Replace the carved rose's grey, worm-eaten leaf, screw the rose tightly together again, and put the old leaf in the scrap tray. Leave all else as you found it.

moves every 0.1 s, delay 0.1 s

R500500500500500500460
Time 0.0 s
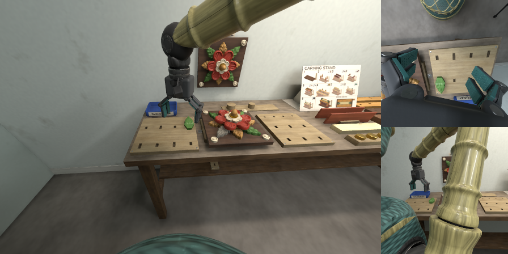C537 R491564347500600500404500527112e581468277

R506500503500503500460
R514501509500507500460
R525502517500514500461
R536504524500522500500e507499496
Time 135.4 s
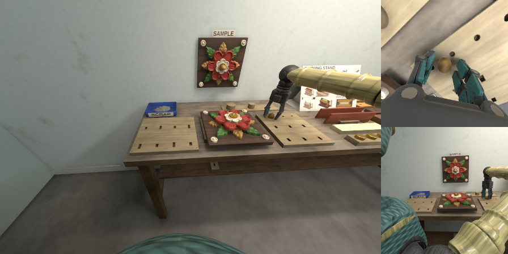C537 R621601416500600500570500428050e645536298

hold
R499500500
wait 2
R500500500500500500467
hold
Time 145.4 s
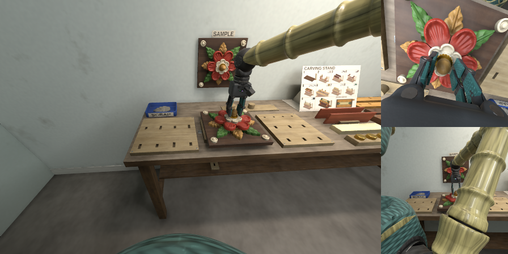C537 R553580388500600500402500482040e605484288

R500500500500445500500
R500500500500445500500e526525508
R499499500499446500500
R500500500499446500500e522524508
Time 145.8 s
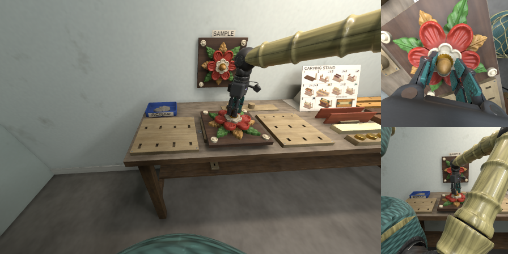C537 R553580388500600500448500415040e617494291

R500500500500445500500
R500501500500445501500e518524507
R500500500499445500500
R500500500500445500500e515523508
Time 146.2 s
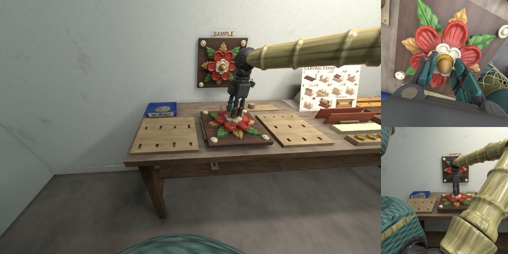C537 R553580388500600500517500402040e626504294

R499500500500445500500
R500500500500446500500e512522507
R499500500500447500500
R500500500499447500500e509520506
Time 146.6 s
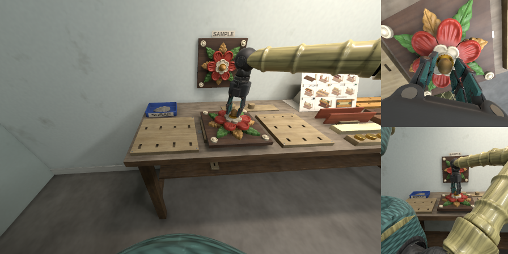C537 R553580388500600500590500455040e631514297

R500500500499447500500
R499500500500448500500e508519506
R499500500500449500500
R500500500500463500500
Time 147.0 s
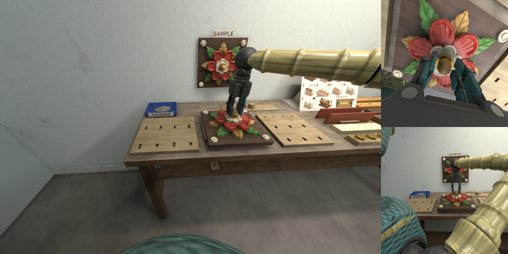C537 R553580388500600500597500524040e635522300

R500500500500484500500
hold
hold
R500500500500514500478e499499500
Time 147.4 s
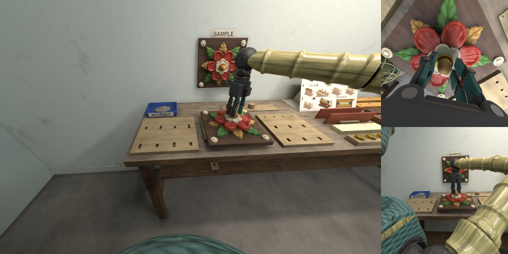C537 R553580388500600500578500562040e636524301

R499500500500529500500
R499499500500541500500
R499499500500548500500e494484495
R499499500500552500500
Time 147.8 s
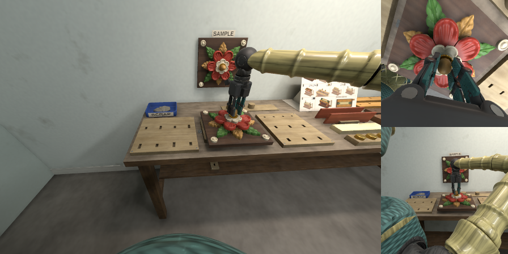C537 R553580388500600500593500537028e634521300

R499499500500553500500e492483495
R499499500500553500500
R499499500501552500500
R498499500500553500500e488480494
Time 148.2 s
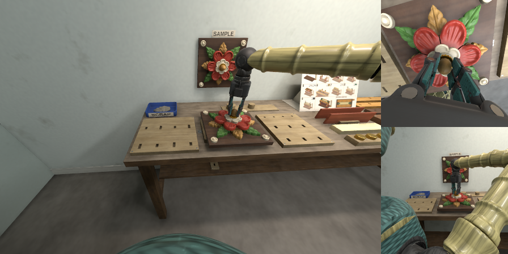C537 R554580388500600500592500461028e631514297

R498499500500554500500
R498499500500555500500e486478493
R498499500500555499500
R498499500500555499500e482477493
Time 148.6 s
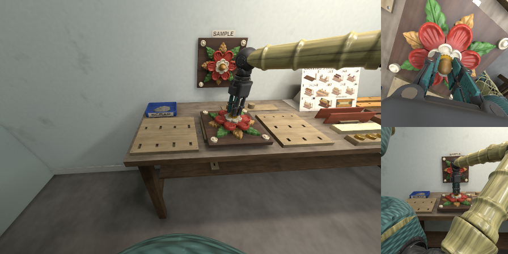C537 R554580388499600500525500403028e626504294

R498499500500555499500
R498499500500555500500e478476493
R498499500500555499500
R497499500500555499500e474476493
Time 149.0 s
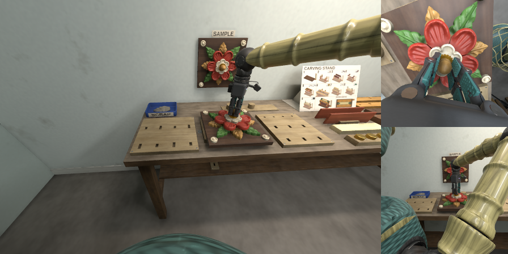C537 R554580388500600500445499416028e618494291

R497499500500555499500
R497499500500555500500
R497499500500555499500e466477492
R497499500500555499500
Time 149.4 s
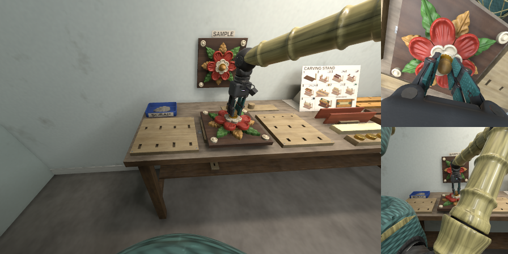C537 R554580388499600500401499485028e605484288

R497499499500555500500e462479493
R497499499500555499500
R496499499500555499500e457482495
R496499499500555499500e456485495
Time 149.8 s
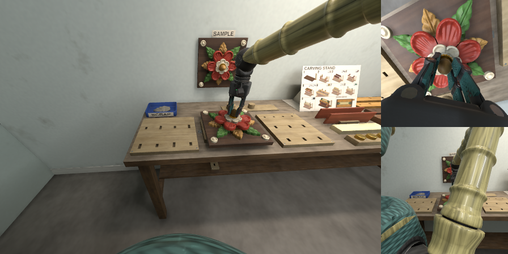C537 R554580388500600500422500563028e589475285

R496499499500555500500e453487496
R496499499500555500500e451489497
R496499499500554499500e451492498
R496499499500538499500
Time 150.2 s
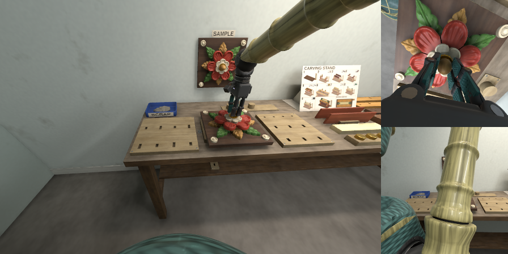C537 R554580388499600500485500599028e570469283

R496499499500516500500
hold
R496499499500500500500
hold
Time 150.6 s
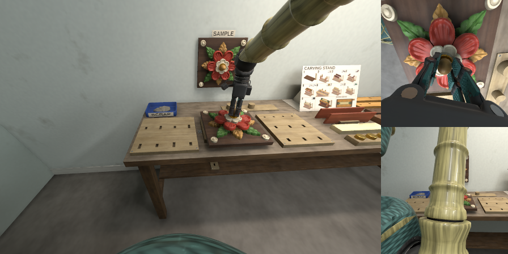C537 R554580388500600500530500596028e561468282

R499499500500500500500
hold
hold
hold
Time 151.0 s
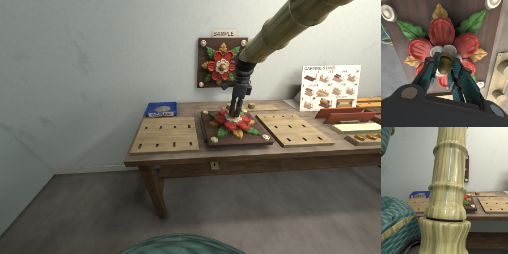C537 R554580388500600500530500595028e561468282

hold
R500500500500500500500
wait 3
R498499499500486500512
R497499499500471500500
R497499499499458501500e537505502
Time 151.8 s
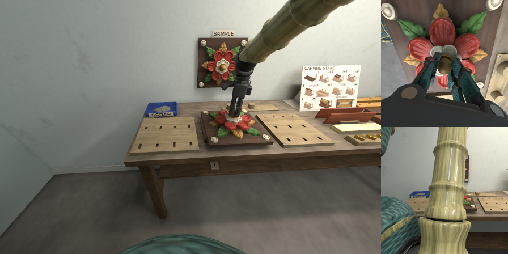C537 R554580388500600500523500597030e563468282

R499500500499449500500
R501500501500445500500e548512503
R500500500500445501500
R500500500500445501500
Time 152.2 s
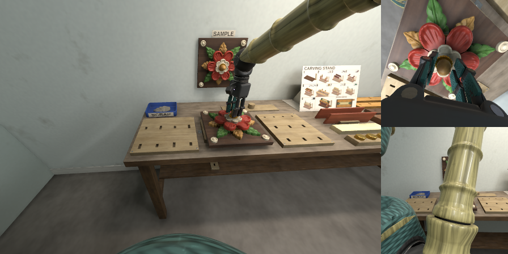C537 R553580388501600500453500588040e580472283

R500500500500445500500e542518506
R500500500500446500500
R501500500500446500500e538522507
R500500500499445500500
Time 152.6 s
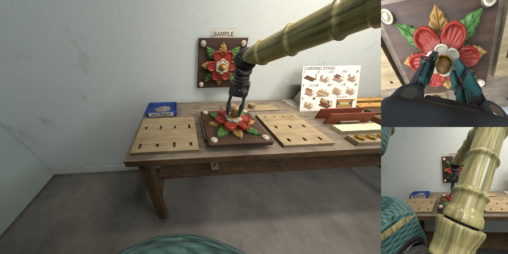C537 R553580388500600500403500524040e598479286

R500500500499445500500e533524508
R499500500500445500500
R500501500500445501500e528525508
R500500500499445500500
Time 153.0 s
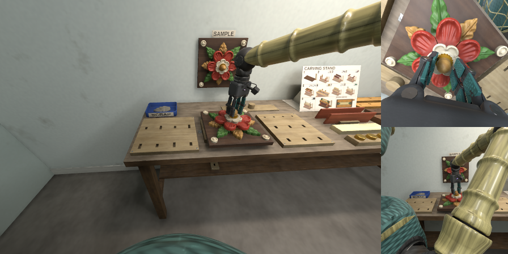C537 R553580388500600500417500444040e612489289

R500500500500445500500e523525508
R499500500500445500500
R501501500500445500500e520525508
R500501500500445500500
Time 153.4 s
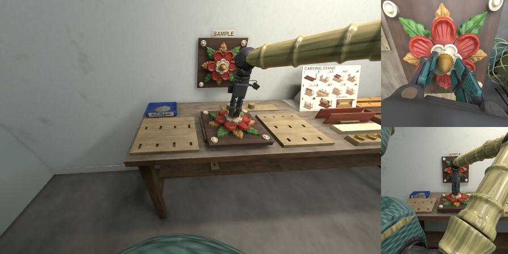C537 R553580388500600500486500401040e622500293

R500500500499445500500e516524508
R499499500499445500500
R500501500500446500500e513522507
R500501500500446500500
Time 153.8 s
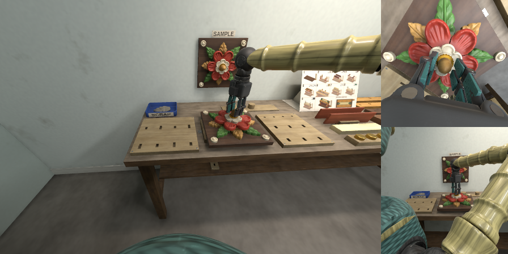C537 R553580388500600500564500423040e629510296

R500500500500447500500e510521506
R499500500500448500500
R500501500499448500500e508519506
R500500500499447500500
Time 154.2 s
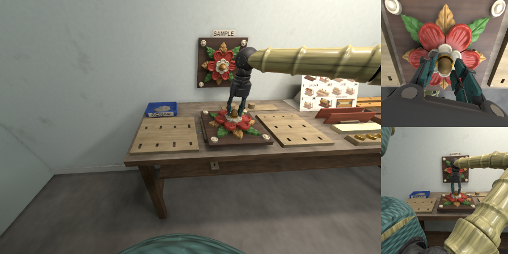C537 R553580388500600500599500483040e634518299

R499500500500448500500e507518506
R500500500500463500500
R500500500500485500500
R500500500500497500500
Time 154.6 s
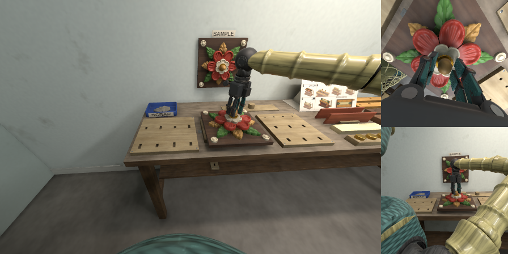C537 R553580388500600500583500556040e637525301

hold
R500500500500501500478
R499500500500510500500
R499499500500522500500
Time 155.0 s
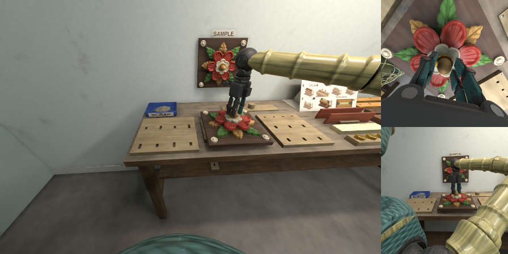C537 R554580388500600500579500562039e637526301

R499499500500536500500e496490497
R499499500500546500500
R499499500500551500500e493483495
R499499500500553500500
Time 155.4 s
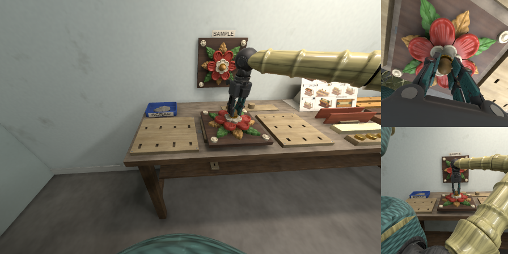C537 R553580388500600500599500516028e635521300

R499499500500553500500e491481494
R499499500500552500500
R499499500500553500500e489481494
R499499500500554499500
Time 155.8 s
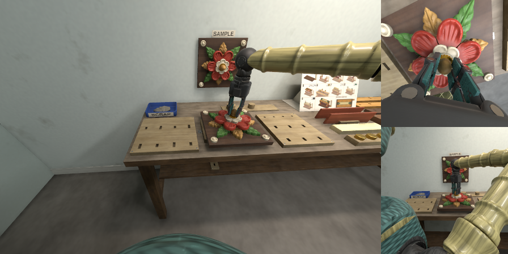C537 R553580388500600500581500441028e631513297

R499499500500555499500e486478494
R499499500500555499500
R498499500500555500500e483477493
R498499500500555499500
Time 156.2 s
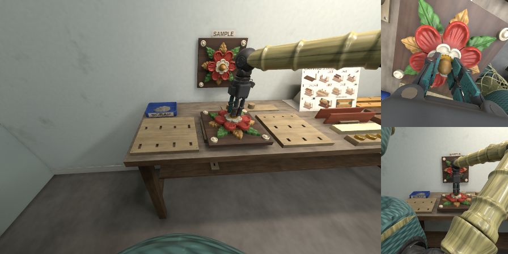C537 R554580388500600500521500402028e625503294

R498499500500555499500e479477493
R498499500500555500500
R498499500500555500500
R498499500500555499500e473475493
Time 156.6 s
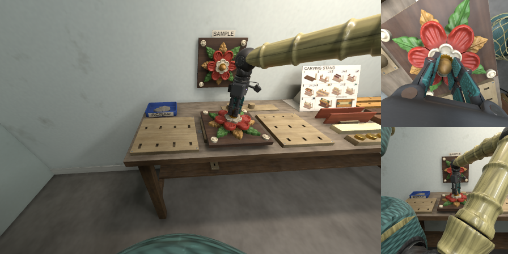C537 R554580388500600500434500425028e617493291

R498499500500555499500
R498499500500555499500e468477493
R497499499500555499500
R497499499500555499500
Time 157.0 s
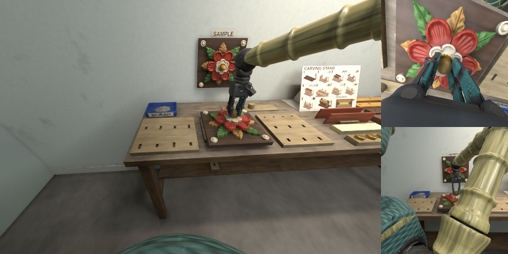C537 R554581388499600500401499489028e605484288

R497499499500555499500e460479494
R497499499500555499500
R497499499500555499500
R497499499500555499500e454485496
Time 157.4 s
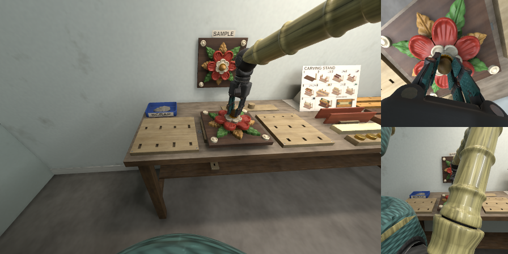C537 R554581388499600500432499574028e588474284

R496499499499555499500
R496499499499555500500
R496499499499544499500e460494498
R496499499499523499500
